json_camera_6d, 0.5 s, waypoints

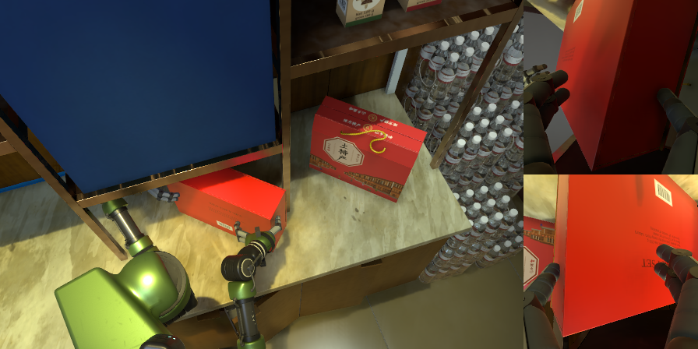R -15 157 1466, -9 -38 92, -98 22 0, 111, tips 0 -68 144, 12 60 147, -12 60 147. L -298 29 1567, 93 15 34, -10 -77 63, 105, tips 0 65 144, 12 -57 147, -12 -57 147. Camera 1571, -5 -50 -86
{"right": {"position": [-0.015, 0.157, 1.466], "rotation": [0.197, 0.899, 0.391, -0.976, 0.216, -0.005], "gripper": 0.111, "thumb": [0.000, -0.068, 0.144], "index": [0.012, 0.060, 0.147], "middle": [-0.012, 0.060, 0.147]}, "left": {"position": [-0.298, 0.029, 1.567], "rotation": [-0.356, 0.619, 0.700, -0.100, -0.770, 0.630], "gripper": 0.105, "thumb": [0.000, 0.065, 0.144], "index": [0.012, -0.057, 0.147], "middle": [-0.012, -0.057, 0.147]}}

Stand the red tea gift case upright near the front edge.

{"right": {"position": [-0.025, 0.152, 1.464], "rotation": [0.223, 0.888, 0.402, -0.967, 0.254, -0.024], "gripper": 0.093, "thumb": [0.000, -0.031, 0.147], "index": [0.012, 0.061, 0.147], "middle": [-0.012, 0.061, 0.147]}, "left": {"position": [-0.289, 0.032, 1.561], "rotation": [-0.354, 0.601, 0.716, -0.052, -0.777, 0.627], "gripper": 0.087, "thumb": [0.000, 0.029, 0.146], "index": [0.012, -0.057, 0.146], "middle": [-0.012, -0.058, 0.147]}}
